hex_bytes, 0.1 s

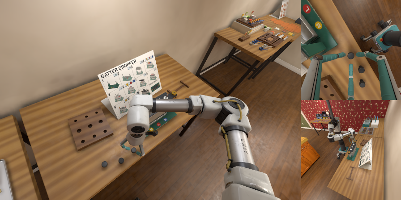R 13 710 241, 0 100 1, -38 0 -93, 42, tips 0 -27 199, 24 13 199, -23 14 199. Base. Camera 1627, 11 78 62, 99 -13 0

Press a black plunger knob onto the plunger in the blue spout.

7FE7FD808800800800C2E800800800800800800800800800800800800
